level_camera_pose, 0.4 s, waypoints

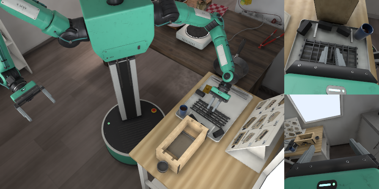R -481 815 589, 69 40 -60, -66 1 -75, 110. L 335 1184 817, -48 72 -50, -71 0 70, 22. Base. Camera 1242, -5 78 62, 100 6 0
R380704397569540440434501425110 L584796454452572450429500570022 B500500500

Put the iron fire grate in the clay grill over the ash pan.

L584800454452572450428500570022
